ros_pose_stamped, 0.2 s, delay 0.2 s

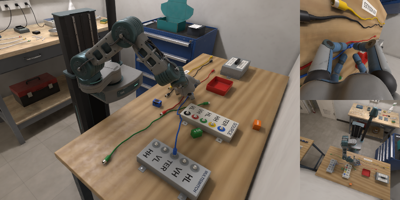R 454 219 33, -9 76 -64, 65 53 54, 32, tips 0 -25 157, 25 0 157, 0 25 157, -26 0 157. Base. Camera 816 -606 583, -49 65 -58, 79 62 2
pose: {position: {x: 0.4538, y: 0.2194, z: 0.0334}, orientation: {x: -0.297, y: -0.856, z: -0.381, w: 0.186}}
gripper: {position: 0.0315}
thumb: {thumb_x: 0.0000, thumb_y: -0.0252, thumb_z: 0.1571}
index: {index_x: 0.0253, index_y: 0.0000, index_z: 0.1572}
middle: {middle_x: 0.0000, middle_y: 0.0253, middle_z: 0.1570}
ring: {ring_x: -0.0256, ring_y: 0.0000, ring_z: 0.1573}
base: {forward: 0.0000, left: 0.0000, turn_left: 0.000}

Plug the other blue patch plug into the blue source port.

pose: {position: {x: 0.4521, y: 0.2378, z: 0.0299}, orientation: {x: -0.298, y: -0.856, z: -0.380, w: 0.185}}
gripper: {position: 0.0322}
thumb: {thumb_x: 0.0000, thumb_y: -0.0261, thumb_z: 0.1576}
index: {index_x: 0.0254, index_y: 0.0000, index_z: 0.1571}
middle: {middle_x: 0.0000, middle_y: 0.0254, middle_z: 0.1570}
ring: {ring_x: -0.0248, ring_y: 0.0000, ring_z: 0.1567}
